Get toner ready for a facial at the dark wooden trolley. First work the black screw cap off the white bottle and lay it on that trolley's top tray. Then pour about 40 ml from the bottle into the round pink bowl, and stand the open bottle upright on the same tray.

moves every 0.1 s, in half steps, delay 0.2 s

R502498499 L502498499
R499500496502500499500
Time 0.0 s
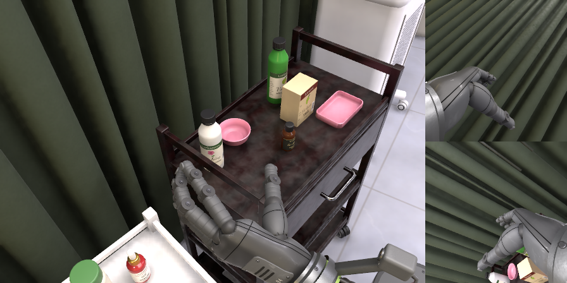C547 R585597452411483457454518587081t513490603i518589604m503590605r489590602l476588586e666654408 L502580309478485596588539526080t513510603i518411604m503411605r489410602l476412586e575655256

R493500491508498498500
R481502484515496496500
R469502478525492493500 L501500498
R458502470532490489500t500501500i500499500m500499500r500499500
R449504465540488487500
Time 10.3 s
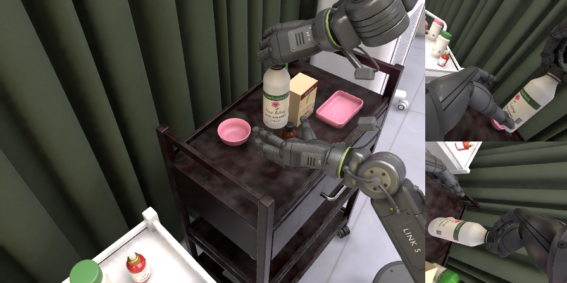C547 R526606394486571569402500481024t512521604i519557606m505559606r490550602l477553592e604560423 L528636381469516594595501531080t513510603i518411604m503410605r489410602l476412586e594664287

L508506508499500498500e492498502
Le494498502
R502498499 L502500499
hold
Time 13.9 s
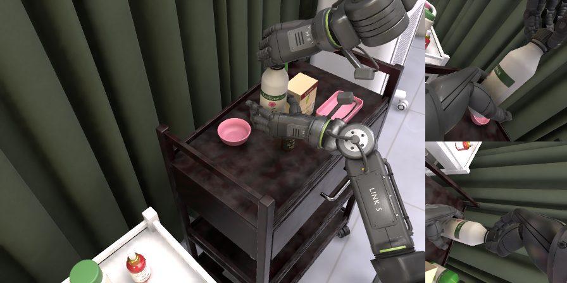C547 R526605394487571569402500481024t514521604i518557606m505558606r490550602l477553592e604560423 L523636400469509595595500531065t513500605i517415606m503430605r490425602l477424591e575660298

Lm500505500r500505500l500504500
Lm500505500r500505500l500504500
Lm500505500r500505500l500505500
Lm500505500r500505500
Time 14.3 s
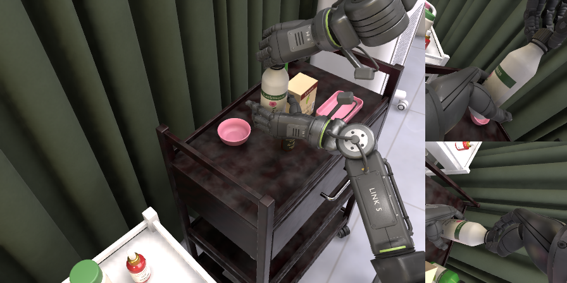C547 R526605394487571569402500481024t513521604i518557606m505558606r490550602l477553592e604560423 L523636400469509595595500531062t513500604i517415605m504436605r490431602l477431592e575660298

Lm500505500r500505500l500504500
Lm500505500r500505500l500504500
Lm500505500r500505500l500499500
Lm500505500r500505500l500498500
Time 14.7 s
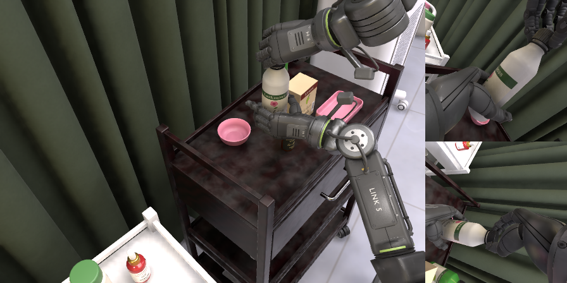C547 R526605394487571569402500481024t512521604i518557606m505558606r490550602l477553592e604560423 L523636400469509595595500531059t513500604i517415605m504443605r490438602l477436592e575660298

Lm500503500r500505500l500498500
Lt501480500i500508502m500504498r500494500l500498500
Lt502459494i500520503m500509496l500501500
Lt504448483i499528501m500513493r500494500l500502500
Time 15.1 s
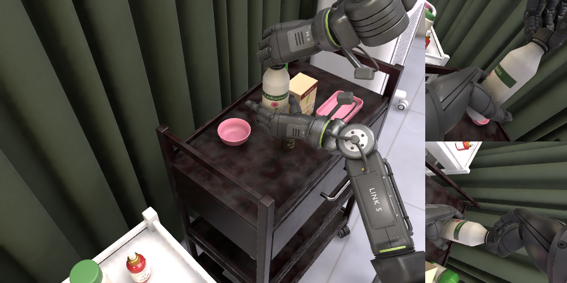C547 R526605394487571569402500481024t512521604i518557606m505558606r490550602l477553592e604560423 L523636400469509595595500531052t513496605i517416606m504447605r490441602l477434592e575660298

Rt504530488i499481493m499487494 Lt504463485i499522499m501513493l500504500
Lt504464483i500527495m501520492r500504500l500505500
Lt503467485m501518493r500507500l500506500
Lt503468486i500521494m500518492l500506500
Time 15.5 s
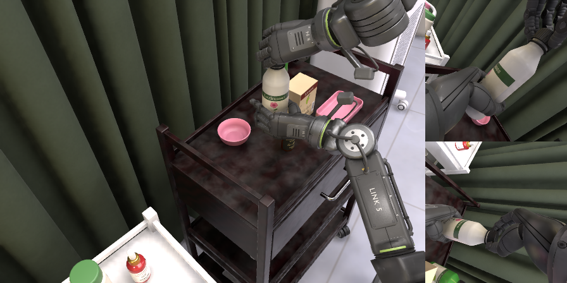C547 R526605394487571569402500481024t514521604i518557606m503558606r490550602l477553592e604560423 L523636400469509595595501531020t514476601i517436608m504451604r490437602l477434592e575660298

Li500504498m500519490l500509500
Li500500501
hold
Li500503500
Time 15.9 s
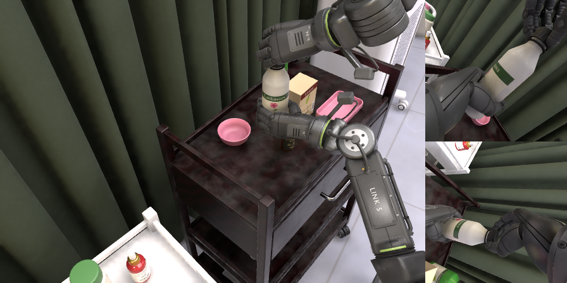C547 R525605393487571569402500481024t514522604i518558606m503559606r490550602l477553592e603560423 L523636401469509595595501531018t514476602i517440605m504451604r490442602l477435591e575660298

Li500506499
hold
Rt504540479i498474489m501482492
R502500501t505543476i498472488m501481491e501494498
R503500503t505545474i497470486m500479490r499499500l500498500e503488497
Ri495470486
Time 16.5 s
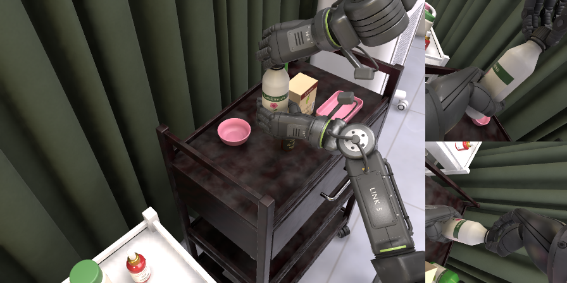C547 R525605394487571569402500481023t514522604i521557606m504559606r490550602l477553592e604559423 L523636401469509595595502531018t514476602i517440605m504451604r490442602l477435591e575660298

R502498501501494502500m501479490e509490504
R504498501501482502500t507544474i500470487m504479490r500499500 Lt502469487i500504500m500519490l501509500
R507498502499472502500
R507498502499466502500
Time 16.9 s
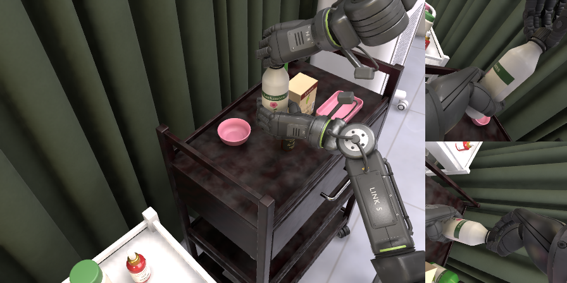C547 R525605394484571569402500478023t513522604i517558606m504559606r489549602l477551592e605558423 L523636401469509595595502531018t514477602i517440605m504451604r490442602l477435591e575660298

R507498502499464502500
R507500502499462502500
R506500500499462502500t503542475i500468485
R507500502499460502500
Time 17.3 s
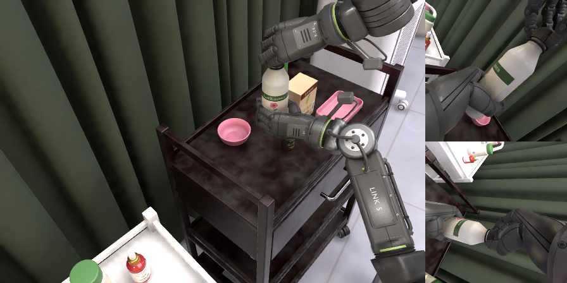C547 R526605394472571564408500460023t517524604i516559606m507560607r489549602l477551592e610559429 L523636401468509594595502532019t514477602i517439606m504451604r490442602l477435591e575660299

R505500503499460502500t500541477i500466485
R505500503499460502500
R505500503499460504500
R505500503497460505500
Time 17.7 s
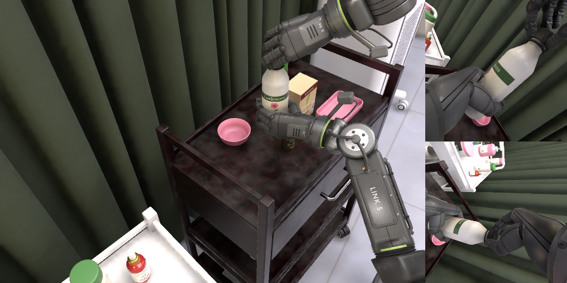C547 R526605394458571556420499440021t517525603i517558606m507560607r489549602l477551592e616561434 L523636401468509594595502532018t514476602i517439606m504453603r490442602l477436591e575660299

R505500503497460503500 Lt501470488i500506499l502508500
R505500503499460502500t503535476i500476488m497483493r500499500l500498500
R503500503498462501500t504519487i500483492m498493498r500498500l500497500
R503500503498462501500t503515491i500486494m498495499
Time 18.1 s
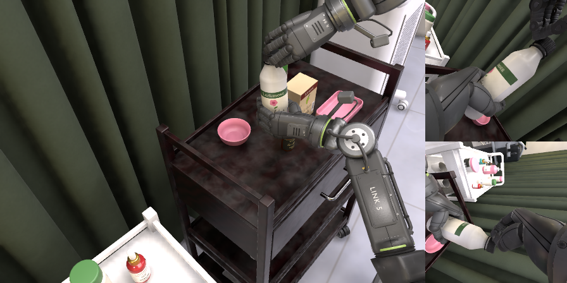C547 R526605394447571546433498426000t514543597i517546603m506548602r489549602l477550592e622563438 L524636401469510595595501531017t513476602i517440605m504454603r490442602l478437591e575660299

R503500503498466501500t502510494i500488494m499497499
R503500503499478502500t501507497i499490496m500498500
R502498501t501507496e506494500
Rt502508496
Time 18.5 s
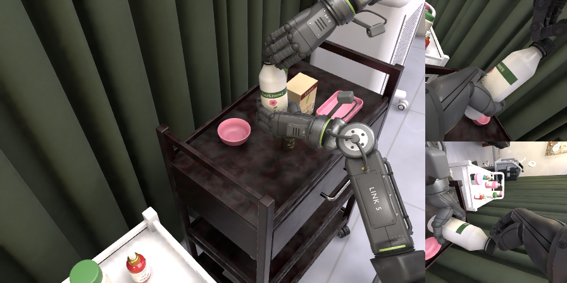C547 R526606394439571535448497415000t514543598i518547604m503547603r489547602l477548592e625563439 L523636401469510595595501531017t514476602i517440605m504454603r490442602l478438591e575660299

Rt501500500i500494498m500499500
Rt500492503i500499500m499501501
Rt499485504i500503501m499503501
R501498498t499487504 L501498498500500500500
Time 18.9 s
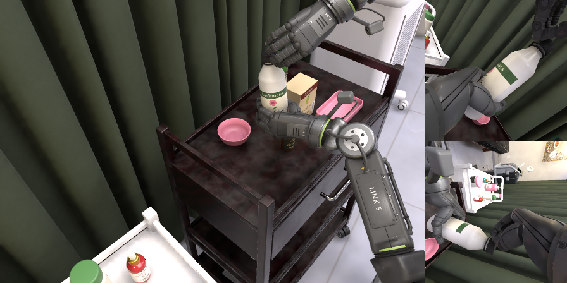C547 R526605394438571534449496414000t514540599i518547604m504549604r489547602l477548592e626562439 L523636401469510595595501531017t514476602i517440605m504454603r490442602l478438591e575660299

R501498498t500506498i500493498m500496499r500499500l500499500
Rt503524487i499483492m501490496r500497500l500498500
Rt504528484i499482492m501489496 L501498498
Rt504522487
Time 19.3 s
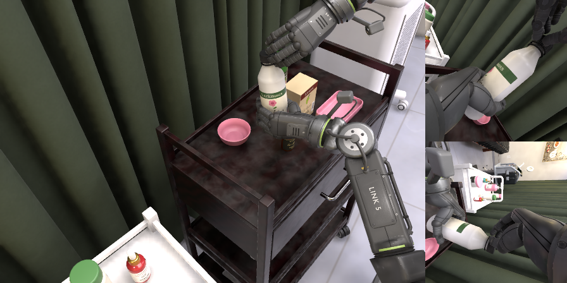C547 R526605394438571534449496414000t513542599i517545604m504547604r489545602l477547592e626562439 L524636401469510595595501531017t514476602i517440605m504454603r490442602l478439591e575660299

Ri500484492
Rt505520487i501483491m500492496
Rt506520486i501482491
Rt501485506i501504501m500504501r500506500l500503500
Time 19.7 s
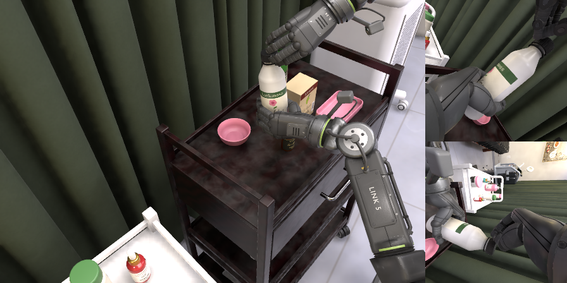C547 R526605394438571534449496414000t511543599i516546604m503547604r489544602l477546592e626562439 L523636401469510595595501531017t514476602i517440605m504454603r490442602l478439591e575660299

Rt501479506i501510501m500510501r500511500l500510500
Rt501474505i501516501m500515501r500515500l500513501
Rt500473502i501518501m500518500r500517500l499516501
Rt500474500i501518500m500518500r500518500l499520500
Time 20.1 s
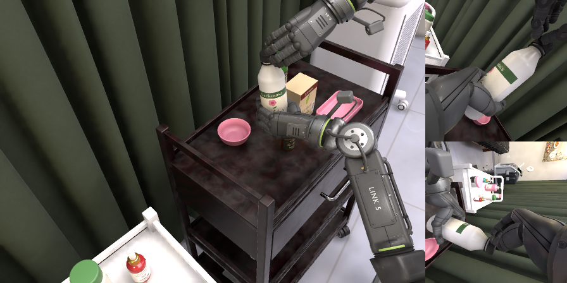C547 R526605394438571534449496414023t513523604i517558605m503559605r489557602l476557592e626562439 L523636401469510595595501531016t515476602i517440605m504454603r490442602l478439591e575660299

Rt500485500i500513500r500514500 Lt499470488i501506499m500515492l500506500
Rt500494500i500507500r500509500l501509499
hold
hold
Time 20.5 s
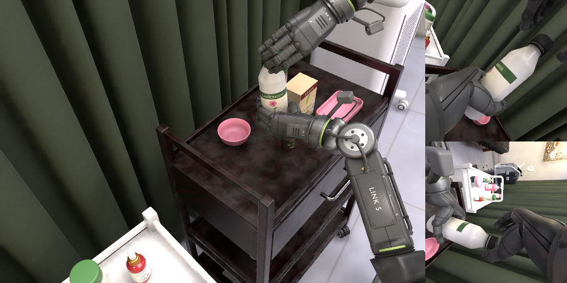C547 R526605394438571534449496414056t513504604i518573605m503573605r489573602l476575592e626562439 L523636401469510595595501531016t514476602i518441605m504454603r490442602l477439591e575660298

R503498497 Li500504500m500515493l501507499
R505498496
R505496496
R505496495
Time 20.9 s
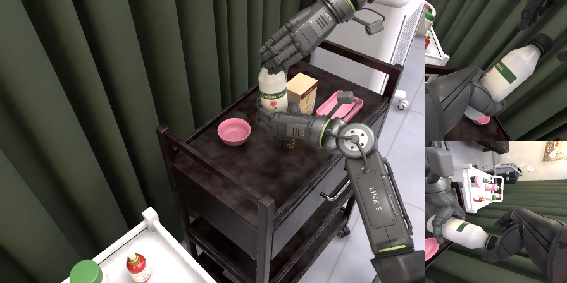C547 R526605394438571534449496414056t513505604i518574605m503574605r489574602l477574592e626562439 L523636401469510595595501531017t514476602i517440605m504454603r490442602l477441591e575660298

R503496495500504500500
R503496495499510498500
R501496496496520495500
R499496496495528491500
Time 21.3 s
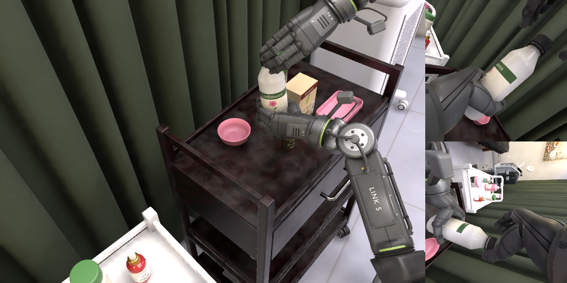C547 R527605394439571535447496415056t513505604i518574605m503574605r489574602l477574592e626562439 L523636401469510595595501531017t514476602i517440605m503454603r490442602l477441591e575660298

R497496497495536489500
R497496497495540489500
R495496497497540488500
R494496500497540488500
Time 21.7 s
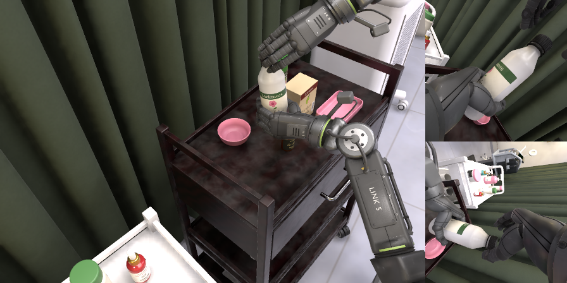C547 R527605394450576542433497426056t513505604i518574605m503574605r489574602l477574592e622561437 L523636401469510595595501531017t514476602i517440605m503454603r490442602l477441591e575660299

R490498503497536488500
R490500507495534489500
R488500510495532491500e472486475
R487500512495530491500
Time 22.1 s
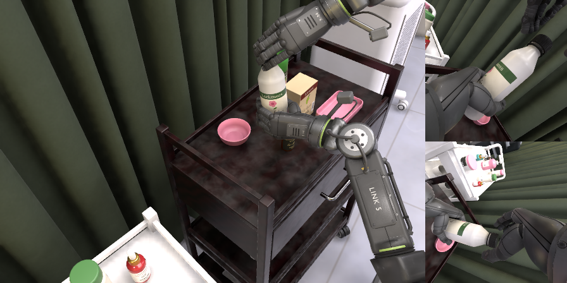C547 R526605395465580549419501442056t513505604i518574605m503574605r489574602l477574592e617558433 L523636401469510595595501531017t514476602i517440605m503454603r490442602l477441591e575660299

R487500512498530492500
R487498512498528492500
R490498509498524494500
R491498507498518494500
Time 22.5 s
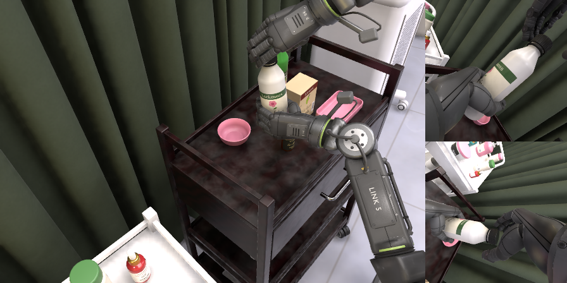C547 R523605398480583553409504458056t513505604i518574605m503574605r489574602l477574592e613557430 L523636401469510595595501531017t514476602i517440605m503454603r490442602l477441591e575660299

hold
hold
hold
hold
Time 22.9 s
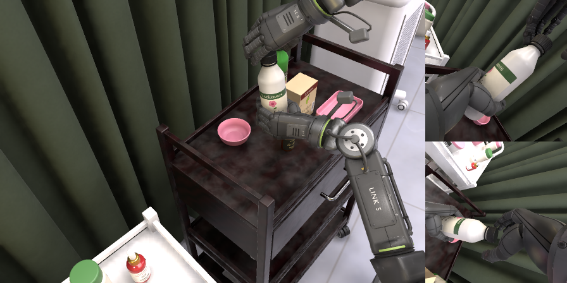C547 R522605399485583553407506464056t513505604i518574605m503574605r489574602l477574592e611556428 L523636401469510595595501531017t514476602i517440605m503454603r490442602l477441591e575660299

R499500498502500499500t500502500r500498500l500500499
R496500495503500497500t500507500i500497500m500498500r500496500l500498500
R496502493503500495500t500503500i500498500r500498500l500500499
R496502493505498495500t500503500m500499500r500498500l500500499
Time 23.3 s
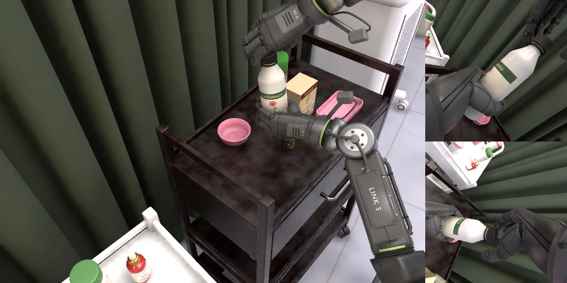C547 R522605398485583554407507464051t513509604i518572605m503573605r489572602l477571593e610556427 L523636401469510595595501531017t514476602i517440605m503454603r490442602l477441591e575660299

Rt500510500i500495500m500496500l499502499
Rt500502500i500499500m500499500l499502499
Rt500498500i500499500m500498500l499502499
Rt500501500i500497500m500497500r500497500l499504499
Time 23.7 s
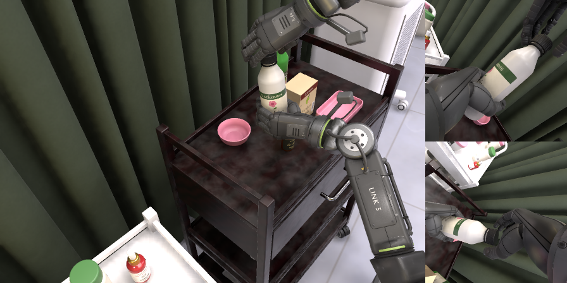C547 R522606398487582555408510463044t513514604i518569605m503570605r489571602l478569593e609556426 L523636401469510595595501531017t514476602i517440605m503454603r490442602l477441591e575660299

Rt500504500i500495500m500495500r500495500l499502498
Rt500504500i500495500m500495500r500495500
Rt500504500i500495500m500495500r500495500l500500499
Rt500504500i500495500m500495500r500495500l500497500
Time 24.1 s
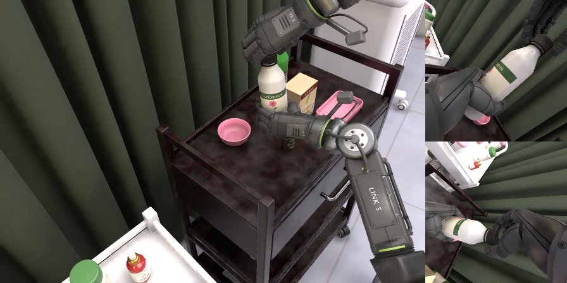C547 R522606398487582555408510463038t513515604i518565606m503566605r489566602l477570592e609556426 L523636401469510595595501531017t514476602i517440605m503454603r490442602l477441591e575660299

Ri500494500m500495500r500495500l500495500
Rt500504500i500494500m500495500r500495500
Rt500504500i500497500m500495500r500495500l500496500
Rt500499500i500499500m500495500r500495500l500495500
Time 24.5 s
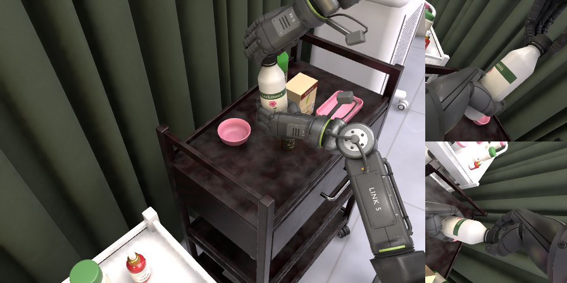C547 R521606398487582555408510463028t513519605i518560606m503559605r489559602l477565592e609556426 L523636401469510595595501531017t514476602i517440605m503454603r490442602l477441591e575660299

Rm500495500r500495500
Rt500506499i500495499m500499499r500495500l500492500
Rt501514497i500492498m500499499l500492500 Lt498470488i501506499m501516491l502506500
Rt501521494i500489497m500497498
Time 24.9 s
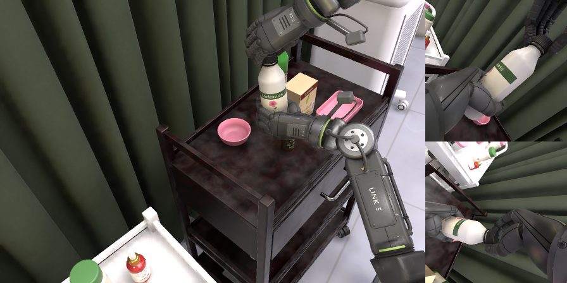C547 R521606398487582555408510463027t513518605i518559606m503556606r489554602l477560592e609556426 L523636401469510595595501531017t514476602i517440605m503454603r490442602l477441591e575660299

Rm500496498
Ri499488497m500495498r500499500
hold
hold
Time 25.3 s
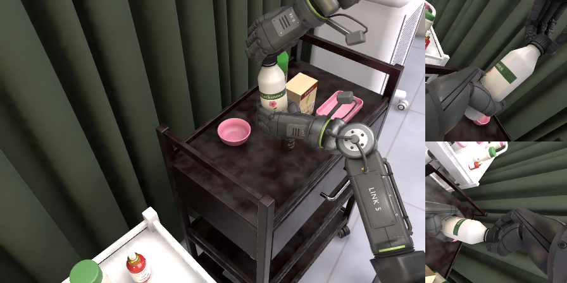C547 R522606398487582555408510463025t513521604i518559606m503557605r489552602l477554592e609556426 L523636401469510595595501531016t514476602i518440605m503455602r490442602l477441591e575660299

Rt503529489i499481494m501491497
Rt506542477i499473489m501487495
Rt507544474i499471488m501486494
R501498498500498500500t506544473i497469487m501485494r500499500l500498500
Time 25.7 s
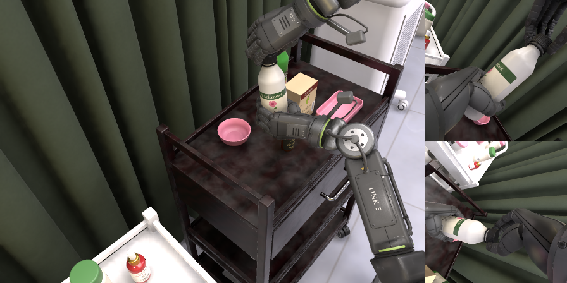C547 R521606398487582555408510463023t513523604i522559606m503556605r489551602l477554592e609556426 L523636401469510595595500531016t514476602i518440605m503455602r490442602l477441591e575660299

R504498499498488501500 Li501504500m501515493
R504498499497474503500i496468486
R504498501495464505500t506543474
R505498503493460506500
